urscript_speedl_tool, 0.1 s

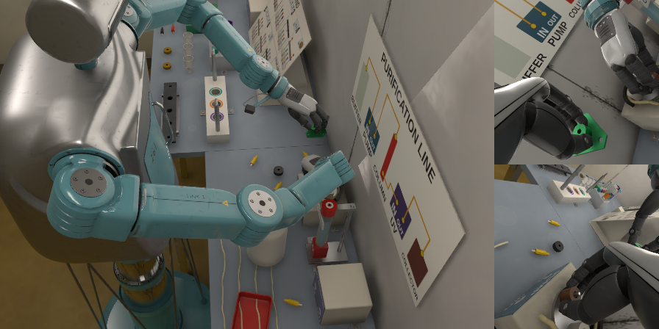R 184 1043 795, 13 99 4, -29 0 96, 18, tips 15 28 124, 21 61 126, 4 61 126. L 189 959 932, 45 89 0, -77 39 51, 13, tips 15 -31 124, 22 -58 125, 4 -61 125. Base. Camera 1146, 0 77 64, 100 -1 0

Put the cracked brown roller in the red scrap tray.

speedl(in_tool([-0.006, 0.000, -0.065, 0.00, 0.00, 0.00]), a=5) # right
rq_move(252) # right
set_thumb([-0.001, 0.040, -0.011]) # right
set_index([0.000, -0.026, -0.018]) # right
set_middle([0.000, -0.014, -0.011]) # right
speedl(in_tool([0.000, 0.000, 0.000, 0.00, 0.00, 0.00]), a=5) # left
rq_move(254) # left
set_thumb([0.000, 0.021, 0.000]) # left
set_index([0.000, -0.009, 0.000]) # left
set_middle([0.000, 0.000, 0.000]) # left
set_base([0.000, 0.000, 0.00])
